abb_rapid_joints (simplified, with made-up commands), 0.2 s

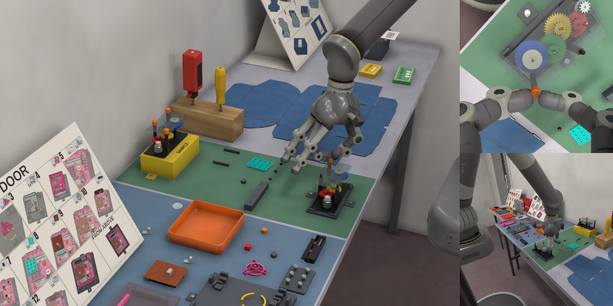R joints 54 27 36 125 -28 41 -66, 463 -142 78, 2 9 -100, 65 75 8, 5, tips 0 -16 158, 30 105 171, 0 12 160, -30 103 172. Torso joints 733. Base. Camera -36 1360 1002, 39 -77 -50, -89 -46 1
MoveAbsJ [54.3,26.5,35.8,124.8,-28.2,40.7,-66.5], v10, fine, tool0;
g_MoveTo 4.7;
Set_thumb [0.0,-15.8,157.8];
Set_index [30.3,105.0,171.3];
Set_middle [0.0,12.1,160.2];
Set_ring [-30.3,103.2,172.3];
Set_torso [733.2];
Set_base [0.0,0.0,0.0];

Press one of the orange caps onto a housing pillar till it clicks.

MoveAbsJ [54.2,26.6,35.7,124.8,-28.2,40.6,-66.4], v10, fine, tool0;
g_MoveTo 0.0;
Set_thumb [0.0,-11.4,155.2];
Set_index [30.3,97.9,175.7];
Set_middle [0.0,4.7,156.1];
Set_ring [-30.3,96.5,175.5];
Set_base [-0.1,-0.1,0.0];
